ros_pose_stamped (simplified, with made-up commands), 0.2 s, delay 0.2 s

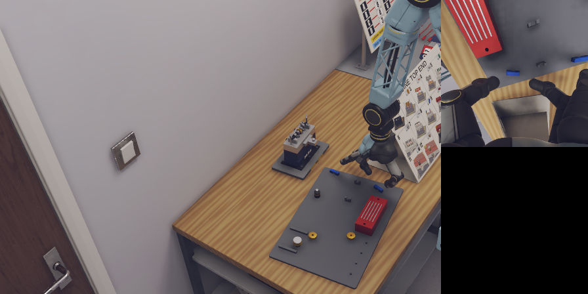R 495 -45 61, 0 0 -100, 98 -19 0, 58, tips 0 -41 165, 30 124 157, 0 39 167, -30 125 157. Camera -174 1180 1424, 58 -50 -65, -73 -66 -14
pose: {position: {x: 0.4950, y: -0.0453, z: 0.0612}, orientation: {x: -0.772, y: -0.636, z: 0.002, w: 0.001}}
gripper: {position: 0.0575}
thumb: {thumb_x: 0.0000, thumb_y: -0.0415, thumb_z: 0.1650}
index: {index_x: 0.0303, index_y: 0.1243, index_z: 0.1573}
middle: {middle_x: 0.0000, middle_y: 0.0393, middle_z: 0.1673}
ring: {ring_x: -0.0303, ring_y: 0.1249, ring_z: 0.1569}

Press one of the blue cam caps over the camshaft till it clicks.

pose: {position: {x: 0.4940, y: -0.0456, z: 0.0525}, orientation: {x: -0.772, y: -0.636, z: 0.002, w: 0.001}}
gripper: {position: 0.0581}
thumb: {thumb_x: 0.0000, thumb_y: -0.0420, thumb_z: 0.1652}
index: {index_x: 0.0303, index_y: 0.1237, index_z: 0.1575}
middle: {middle_x: 0.0000, middle_y: 0.0393, middle_z: 0.1674}
ring: {ring_x: -0.0303, ring_y: 0.1249, ring_z: 0.1570}
